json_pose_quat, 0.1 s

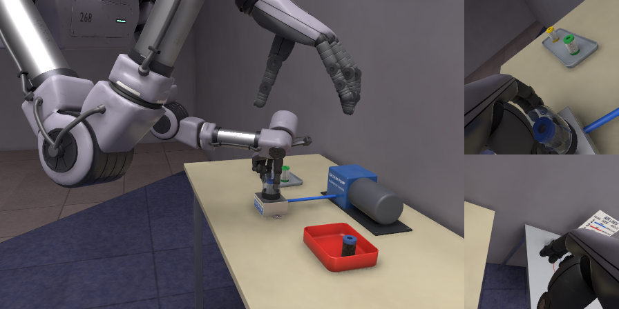R 505 -196 1280, 0 0 -100, 100 0 0, 96, tips 15 -12 123, 26 105 124, 5 106 125, -16 106 122, -40 102 103. L 375 373 944, 1 0 -100, 54 -84 0, 52, tips 14 -13 124, 23 -79 125, 5 -79 125, -11 -40 66, -27 -38 59. Base. Camera 548 -719 1354, -25 93 -28, 96 27 1
{"right": {"position": [0.505, -0.196, 1.280], "rotation": [0.001, -0.706, -0.708, -0.002], "gripper": 0.096, "thumb": [0.015, -0.012, 0.123], "index": [0.026, 0.105, 0.124], "middle": [0.005, 0.106, 0.125], "ring": [-0.016, 0.106, 0.122], "little": [-0.040, 0.102, 0.103]}, "left": {"position": [0.375, 0.373, 0.944], "rotation": [0.001, 0.959, 0.283, 0.003], "gripper": 0.052, "thumb": [0.014, -0.013, 0.124], "index": [0.023, -0.079, 0.125], "middle": [0.005, -0.079, 0.125], "ring": [-0.011, -0.040, 0.066], "little": [-0.027, -0.038, 0.059]}, "base": [0.000, 0.000, 0.000]}

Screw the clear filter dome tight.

{"right": {"position": [0.505, -0.196, 1.279]}, "left": {"position": [0.375, 0.374, 0.944], "rotation": [-0.001, 0.953, 0.303, -0.001], "gripper": 0.038, "thumb": [0.015, -0.017, 0.124], "index": [0.023, -0.078, 0.125], "middle": [0.005, -0.078, 0.125], "little": [-0.027, -0.037, 0.059]}}
